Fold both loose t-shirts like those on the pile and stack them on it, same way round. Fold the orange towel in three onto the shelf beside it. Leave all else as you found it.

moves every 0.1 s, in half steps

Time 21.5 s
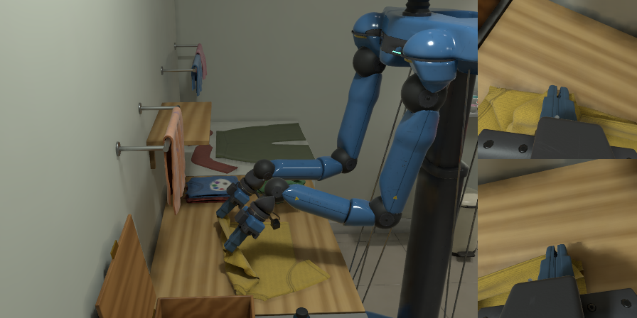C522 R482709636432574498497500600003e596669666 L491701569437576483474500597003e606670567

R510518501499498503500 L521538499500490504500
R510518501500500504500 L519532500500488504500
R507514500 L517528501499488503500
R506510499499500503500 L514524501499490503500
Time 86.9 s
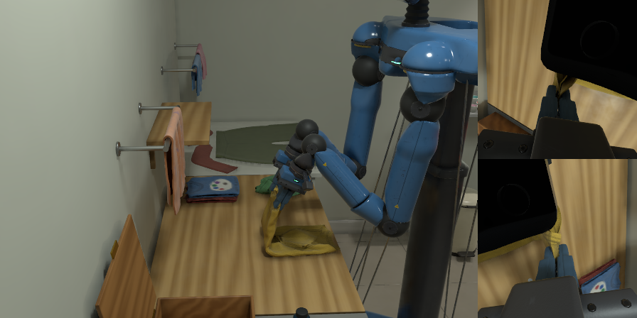C522 R530680625455589494411455500007e606678667 L531681597455589504589545505006e614678568

R539522502 L538522501
R540530501501500497500 L539528502501500497500
R540534501 L538532501
R538536501499500498500 L538534501
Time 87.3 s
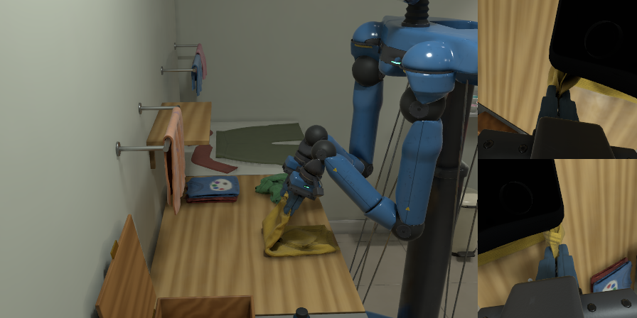C522 R538685626456590495410456500007e614679673 L538686597456590504590544505006e624679564

R538536501 L536536502499500498500
R538538501 L536536502
R536538502501500497500 L536536502501500497500
R536536502500500496500 L533536501
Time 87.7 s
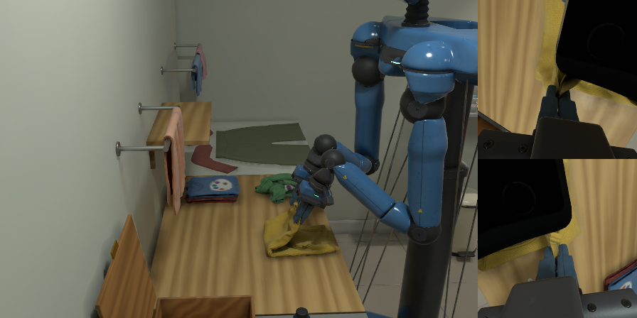C522 R547695626457590495410457500007e621678681 L547695598457590503590542505006e633678558

R536536502500498496500 L533534501501500497500
R536536502500498496500 L533532501500500496500
R533534501499500494500 L531532500500500493500
R531532500500500493500 L529532501500500493500
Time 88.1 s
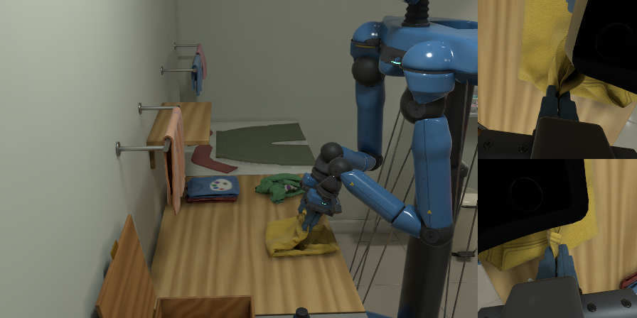C522 R555703626461592494408461499007e626677687 L554703598461592503592539505006e639676552

R529530501501500495500 L529530501501500495500
R529530501500500496500 L529528501500500496500
R529530501500500496500 L528528500500502496500
R528526500500500496500 L526526501500502496500
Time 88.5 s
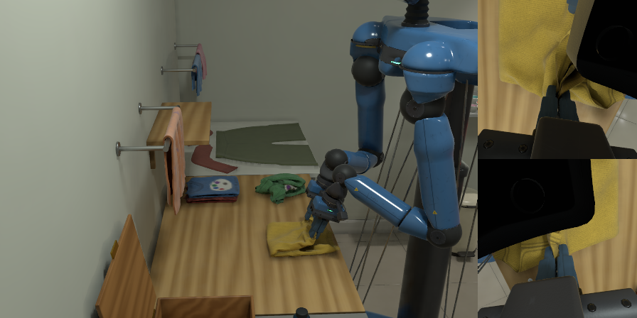C522 R561710626464593494407464499007e628675692 L561710598464593504593536505006e643675548

R526524501500498496500 L524524502501500495500
R524526502500498496500 L522524501
R522524501500500496500 L520522502501500497500
R519520500500500496500 L522520501500500496500
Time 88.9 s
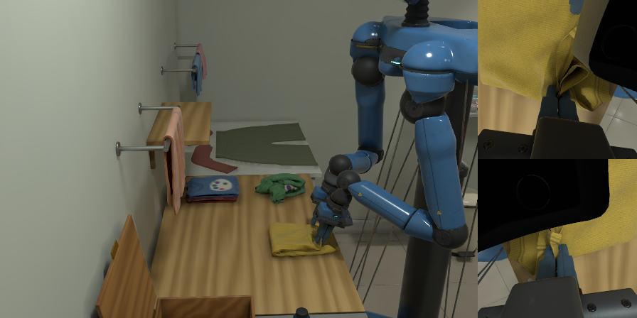C522 R566715627467594494406467499007e629674696 L566715598467594504594533505006e645673545

R519518500500500496500 L519518500500500496500
R517518501 L514516501
R510510501 L509510499
hold
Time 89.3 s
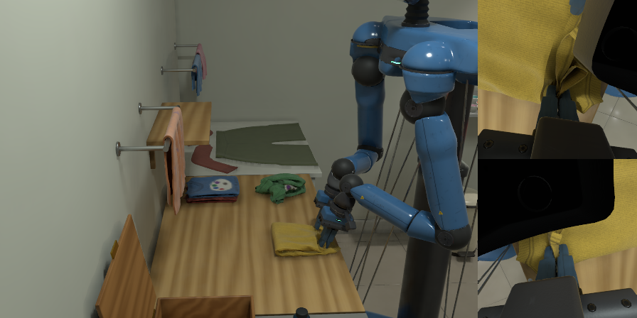C522 R569719627469595494405469499007e629674698 L569718599468595504595531505007e646673542

hold
hold
hold
R504500500500500488500 L505500501500502488500
R509502499501498478510 L508500502501502478510
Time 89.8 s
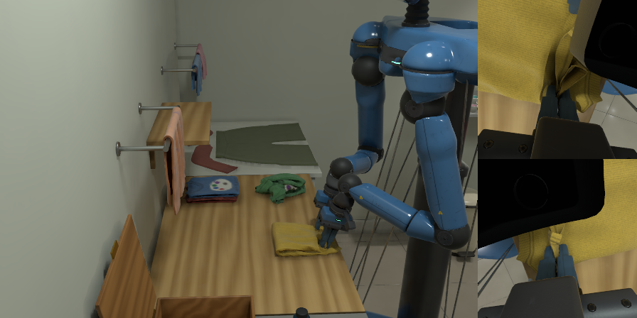C522 R570719627474596494403474499007e629674697 L570718599474596504597526504007e645673544

R509500499502498476500 L507500500502502476500
R510500501501498474518 L510500501501502474518
R510502501501500474500 L510500501501500474500
R507500500501500478500 L509500499500500477500
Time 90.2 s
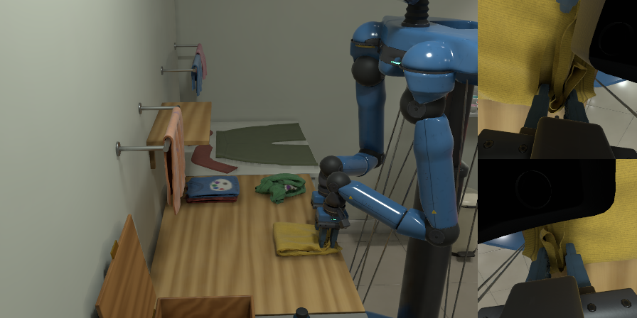C522 R572719627493600495400493498025e628676690 L571718599493600505600507504025e641675551

R504498500502500487500
L503498501500500496500
R509500499499500498500 L508500502
R514500501 L514500501
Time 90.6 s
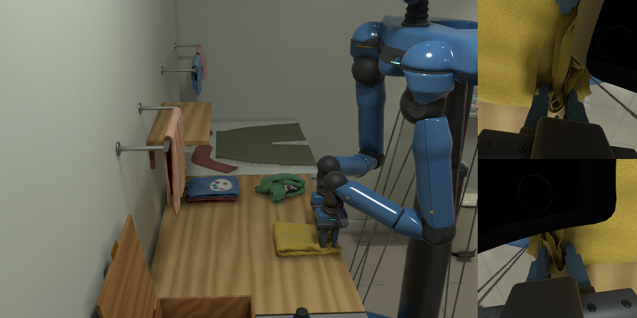C522 R574719627497600495400497498025e627676688 L573719599497600505600503503025e640676553

R519500500 L519500500
R522500501 L521500499
R522500501 L522500501
R522500501 L522500501
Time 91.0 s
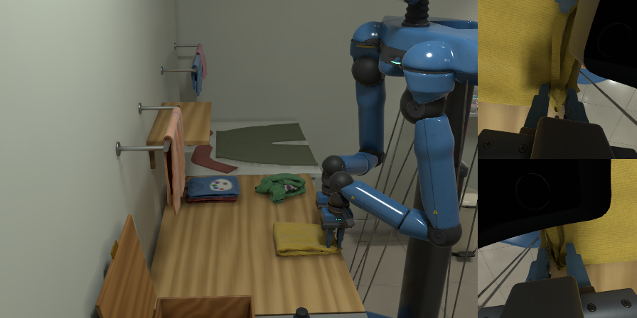C522 R578719627497600495400497498025e629675692 L578719599497600505600503503025e642675549

R519502500 L519500500
R516498500 L516498500
R512480500500500504500 L512482500500500504500
R507464500500500507500 L507464500500500507500
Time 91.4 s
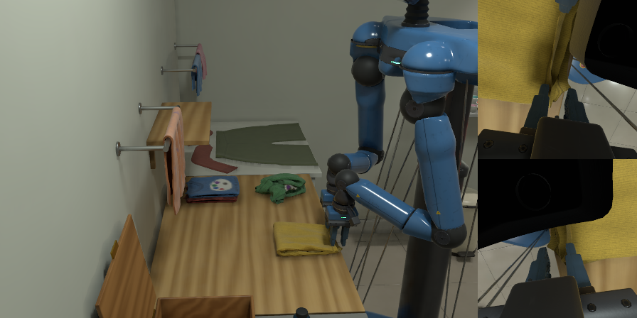C522 R581717627495600495400495497025e629675695 L580717599495600505600505503025e644674546

R505458501501500509500 L505458501501500509500
R504460500501500509500 L504460500501500509500
R503476501 L503476498
L500492500
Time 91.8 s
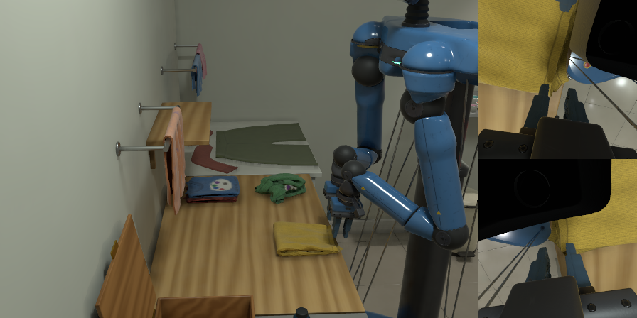C522 R582709627490599495401489498025e627674696 L582709599490599505599510504025e644673544

R500500500
hold
R497500499500500500523 L498500501500500500523
R478498499 L481498500
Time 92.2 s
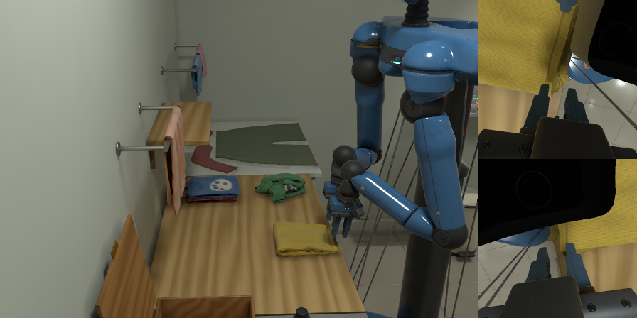C522 R582709627490599495401490498025e627674696 L581709599490599505599510504025e644673544

R460496499 L460498499
R440496497 L441498498
R425498499 L428496497
R413498499 L416498497
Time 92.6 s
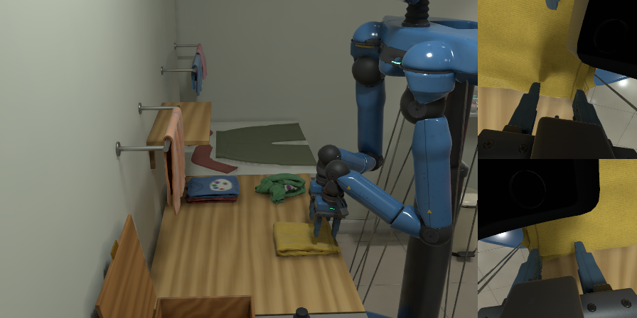C522 R567709627490599495401490498048e626677686 L567708598490599506599510504048e638676554

R407498497 L409500496
R406500496500500500500 L407500497499500498500
R409502496501500497500 L410502498498500497500
R416508499501500495500 L417508498500500496500
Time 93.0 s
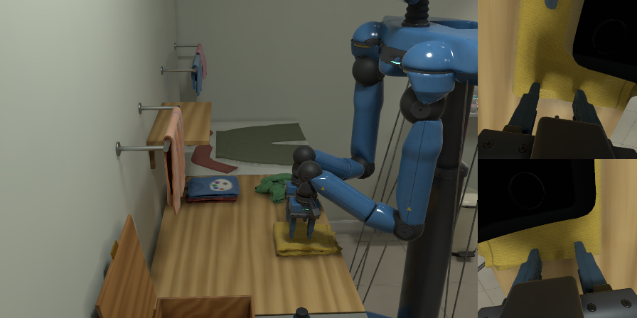C522 R547709626492600495400492497048e615679673 L547709598492600505600508503048e622679564

R425514499500500493500 L427514499500500493500
R438516498500500496500 L441516498
R454514497501500497500 L455512499501500497500
R477506500 L478506502499500498500
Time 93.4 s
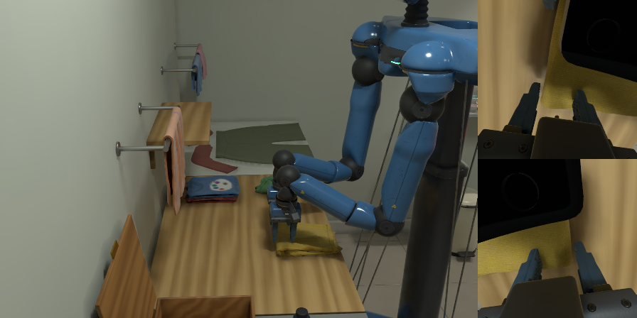C522 R534713626497600495400497497048e603678667 L535712597497600506600503503048e610678569

R494500501500500500500
hold
hold
hold
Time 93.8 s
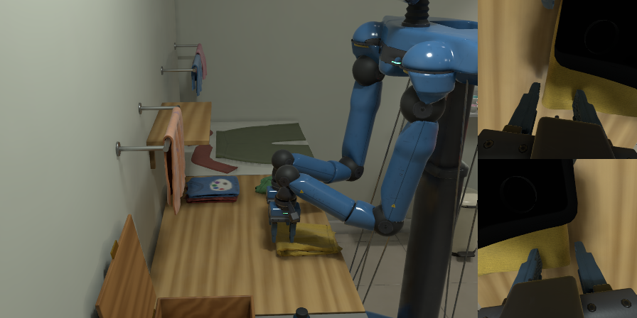C522 R534713626497600495400497497048e603678666 L535712598496600505600503503048e609678569

L499500498
R499502498 L499502498502500499500
R502506499501500497500 L500506500501500497500
R500508500500500496500 L500510500500500496500
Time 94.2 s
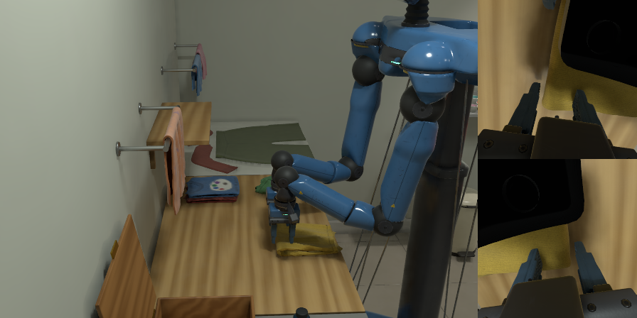C522 R534714626498600495400498497048e602678666 L535713597498600505600502503048e608678569

R498512501500500493500 L500512500500500493500
R497514499499500491500 L498514501499500491500
R497516499499500491500 L498516501499500491500
R498518501501498490500 L500516500501500490500
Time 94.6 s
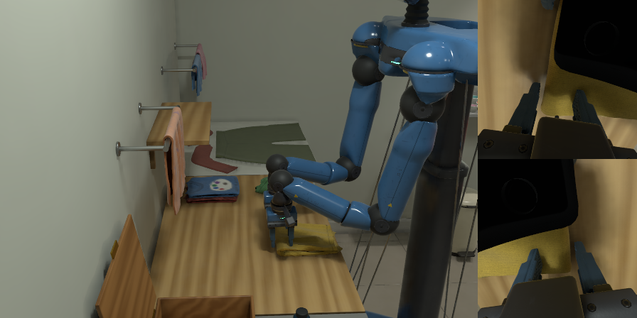C522 R534717626505600495400505497048e600677665 L534717597505600505600495503048e606677570

R500516500501498490500 L500516500501502490500
R499516498499500491500 L500516500501502490500
R497514499500500493500 L500516500499500491500
R498512501500500493500 L500514500500500493500
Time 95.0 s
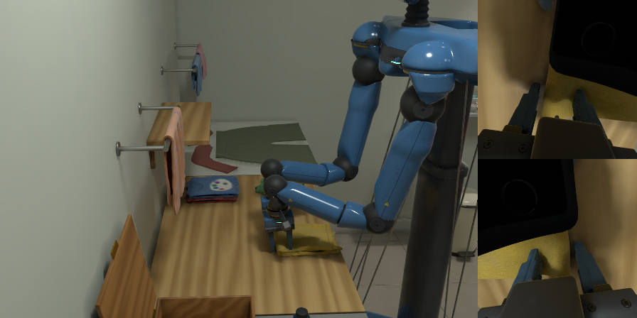C522 R534720626512599495401511497048e597677664 L534720598512599505599488502048e603677571

R498510501500500493500 L500510500501500495500
R498508501 L500506500
R500504500 L500504500
R502502499500500500493 L502502499500500500493
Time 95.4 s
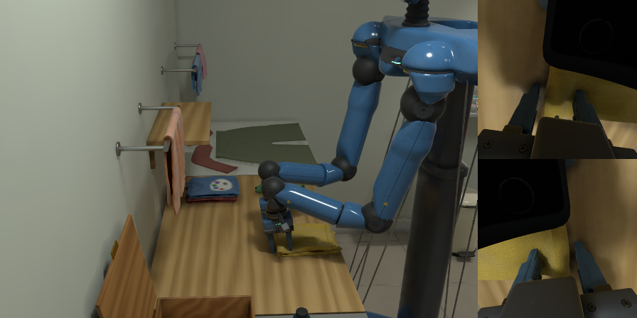C522 R533721626514599495401514497048e596677663 L534721597514599506599486502048e602676571

R504502500 L504500500
R507502500500500500486 L507500500500500500487
R510502501 L509500499
R507502500499500503492 L507500500500500500490
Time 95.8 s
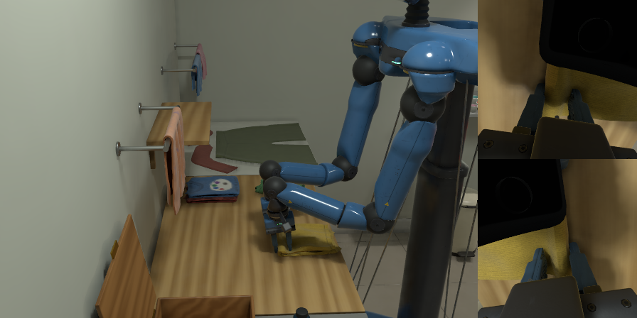C522 R535721626515599495401514496028e596677664 L536721597514599506599486502028e603676571

R507502500 L507500500500500500490
R508502502500500500492 L507500500500500500494
R510502501 L507502500
R510504501500500500492 L507502500500500500492
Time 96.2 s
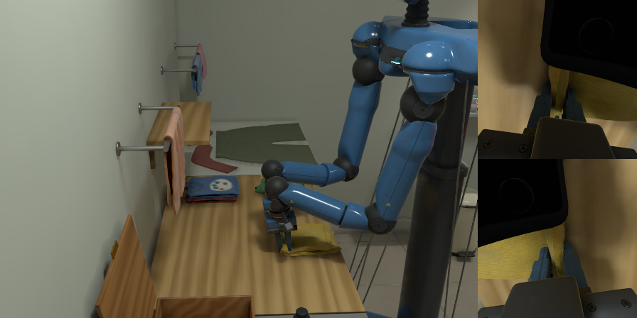C522 R536721626514599495401514496014e598677664 L537721598514599506599486502014e604677570

R512504500 L509500499
R510502501500500500493 L509500499500500500495
R510502501 L509502499
R509504499500500500495 L507502500500500500495
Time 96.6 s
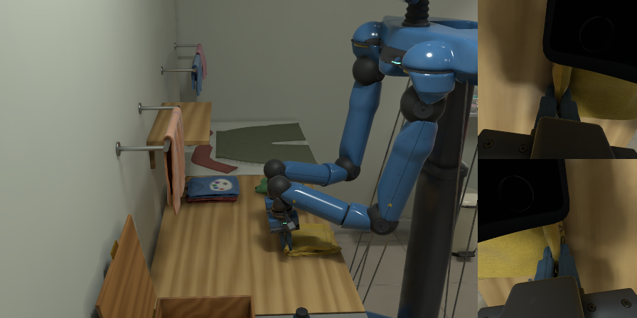C522 R538720626514599495401514496009e599677665 L539720598514599506599486502008e605677570

R507504500500500500495 L506502499500500500495
L504502500
hold
hold
hold
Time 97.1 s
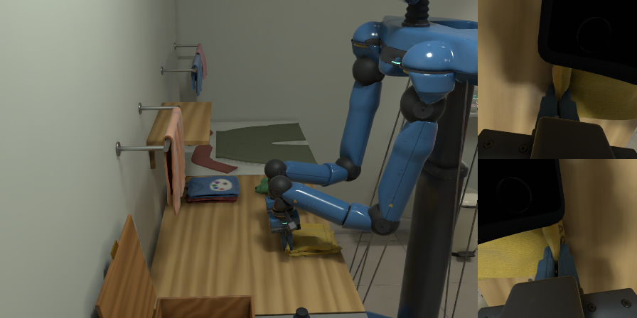C522 R538720626514599495401513497009e600677665 L540720598514599506599486502008e606677570

R507500500502500503500 L504498500498500504500
R510494501500500507500 L509494499498500508500
R513490502499500510500 L511490498500500512500
R512488500500500512500 L509486499500500512500
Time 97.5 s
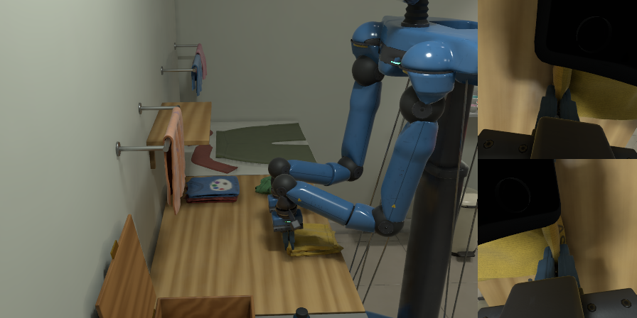C522 R540719626509599495400509497009e603678667 L541719598508599506600492502008e610678569

R512484500501500513500 L510482501499500514500
R510480501500500516500 L510480501500500516500
R508478502500500519500 L509478499500500516500
R507476500500500519500 L507474500500500519500
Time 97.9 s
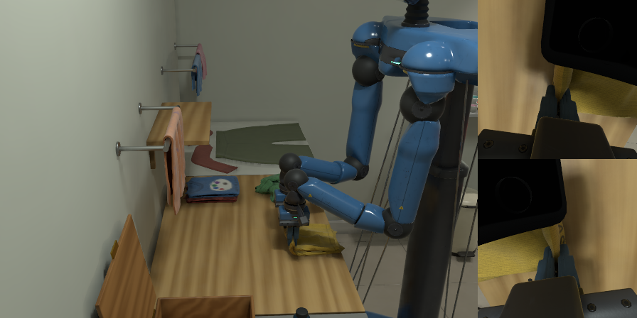C522 R542715626497600495400497497009e609679670 L543715598497600505600503502008e616679567

R507472500500500519500 L507470500499500522500
R504468500499500522500 L504468500499500522500
R502464499500500523500 L502466499499498522500
R503464501500500523500 L502464499499498522500
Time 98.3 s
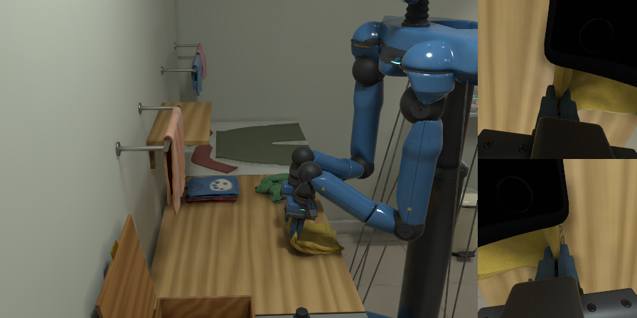C522 R543708626481598494402481497008e615679673 L544708598481598505598519503007e623679564

R498460501500500523500 L498460501500500523500
R496458500498500524500 L496458500499500526500
R493454500498500524500 L493454500499500526500
R491450501499500526500 L491450501499500526500
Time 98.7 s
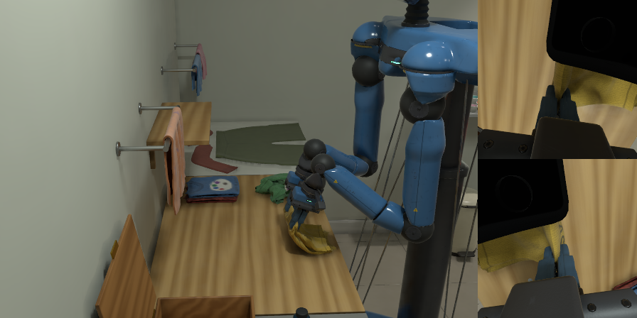C522 R542699626463593494407463498008e618678677 L543698598463593504593537503007e628678561

R486446504499500526500 L488446503499500526500
R483442506501500525500 L481442504499500526500
R478440506501500525500 L478442506498500524500
R476442507499500526500 L476442507498500524500
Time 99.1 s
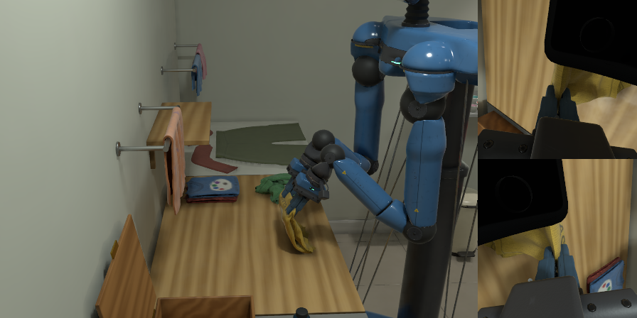C522 R539686627446584494416446497008e619678678 L540686599446584504584554502007e629678560

R476444507498500524500 L476442507499500526500
R475446508500500523500 L475446508500500523500
R474452511500500523500 L473452509500500523500
R471456513499500522500 L471456513499500522500
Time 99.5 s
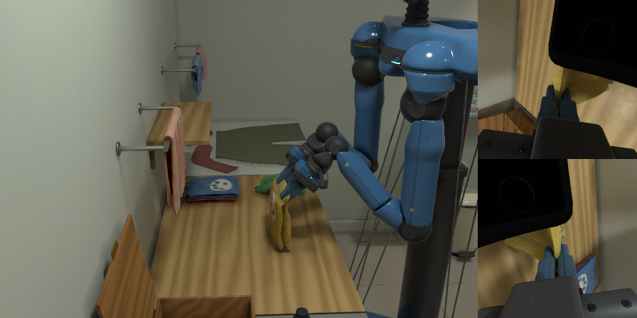C522 R533674629432573493427432498008e619678678 L534674601432573503573568502007e626679561

R466460518501500521500 L466458518499500522500
R464462522500500519500 L462462523500500519500
R463466524499500517500 L462466523500500516500
R463468524499500517500 L462470523500500516500
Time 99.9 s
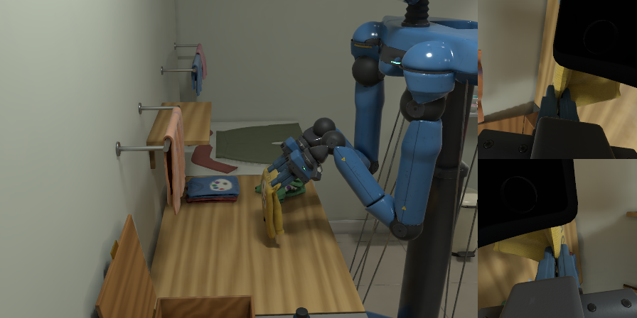C522 R525666633423563492437423498008e619678677 L526666605423563503563577502007e621679565

R465472523500500516500 L465472523500500516500
R468476521501502513500 L468474521499500514500
R472478519500502512500 L474478518500500512500
R477482516499500510500 L476484514499500510500
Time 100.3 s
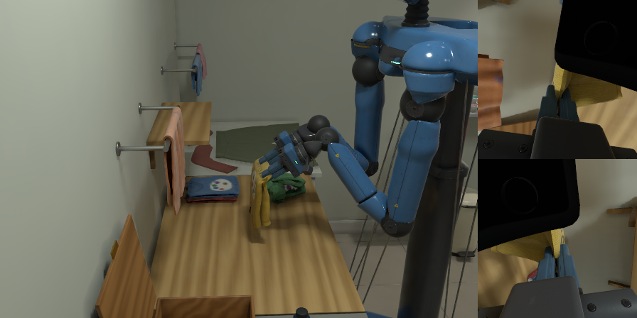C522 R519661637417556493444417498008e619678676 L519661609417556503556583502007e616678569

R486490508 L486490508
R495496503 L497496502
R500498500501500502500
hold
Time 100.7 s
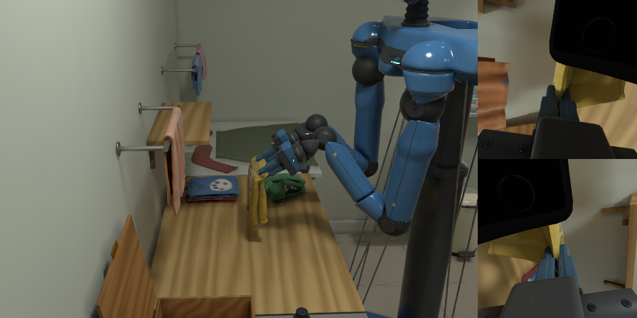C522 R516659639416553492447415498008e619678676 L517659611415553503553585501007e615678570

hold
hold
hold
hold
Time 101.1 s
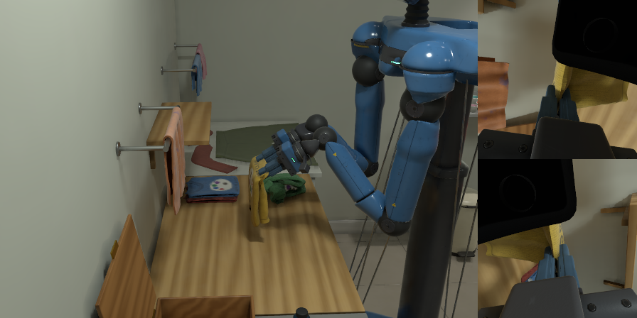C522 R516659639416553492447415498008e619678676 L517659611415553503553585501007e615678570

hold
hold
hold
hold
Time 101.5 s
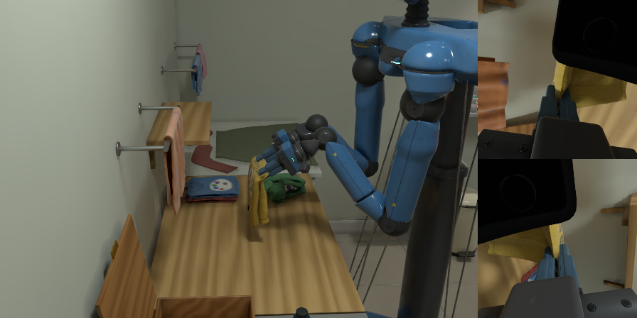C522 R516659639416553492447415498008e619678676 L517659611415553503553585501007e615678570

hold
hold
hold
hold
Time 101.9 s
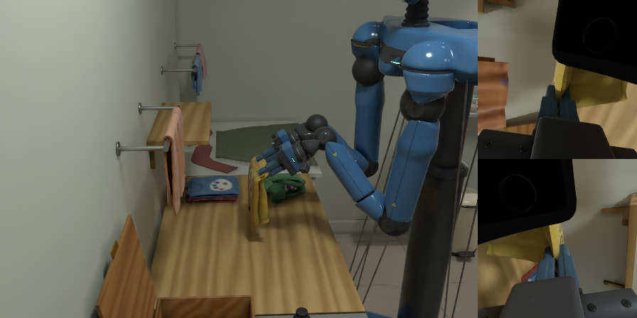C522 R516659639416553492447415498008e619678676 L517659611415553503553585501007e615678570

hold
hold
hold
hold
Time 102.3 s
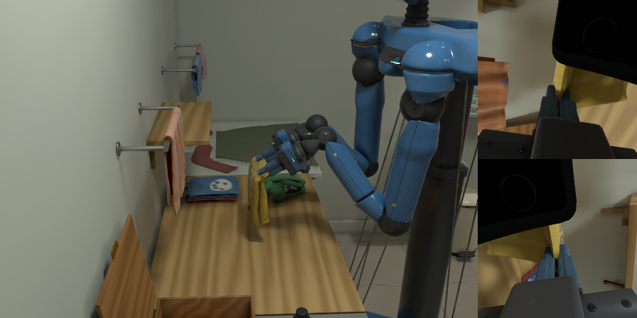C522 R516659639416553492447415498008e619678676 L517659611415553503553585501007e615678570

hold
hold
hold
hold
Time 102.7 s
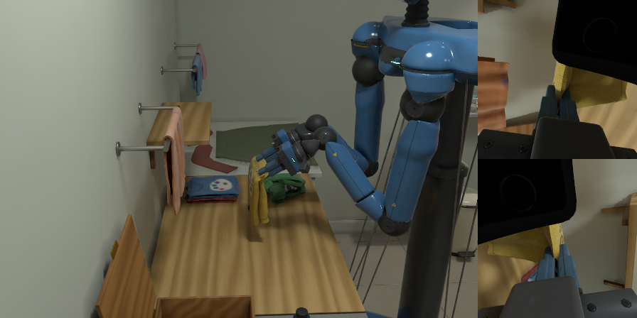C522 R516659639416553492447415498008e619678676 L517659611415553503553585501007e615678570

hold
hold
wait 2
B500498500
B499490499
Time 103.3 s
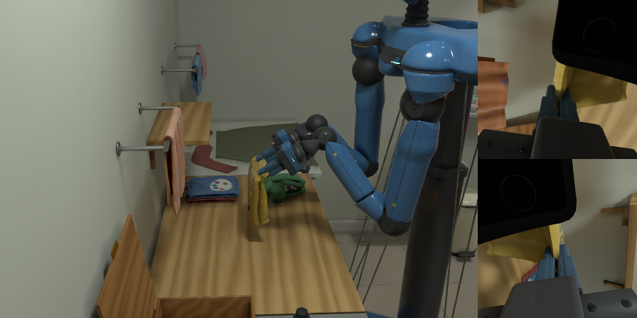C522 R516659639416553492447415498008e619678676 L517659611415553503553585501007e615678570

B498480497
B497470496
B497462495
B496455494
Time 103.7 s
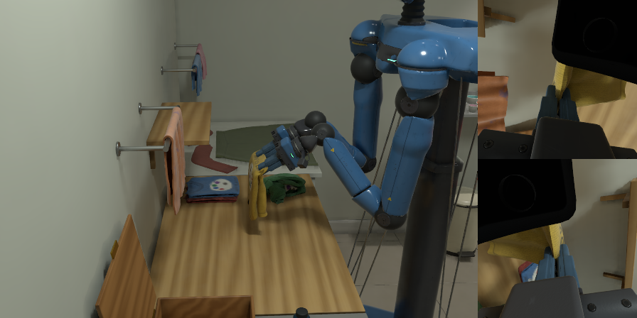C522 R516659649416553493447415498008e620678688 L517659621416553504553585501007e614678583

B496452494
B496450494
B496452494
B496455494
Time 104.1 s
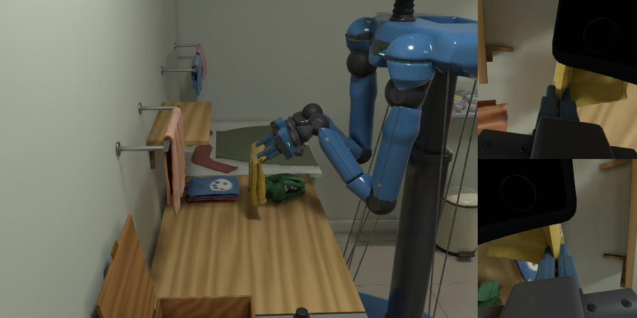C522 R517659674415553495447415500008e621678711 L517659646416553505553585500007e614678605

B496460495
B497467496
B498476497
B499486498
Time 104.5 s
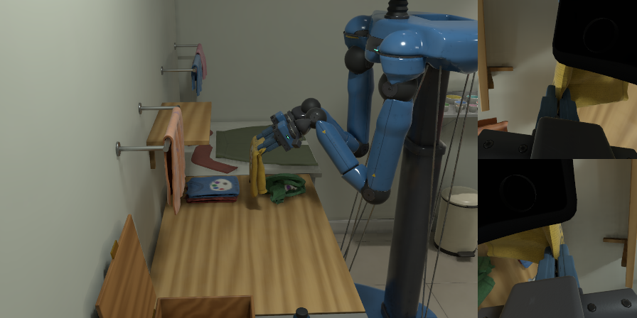C522 R518659695415553496447415501008e623678726 L518659666416553506553585499007e614678621

hold
L500500493501500502500
hold
hold
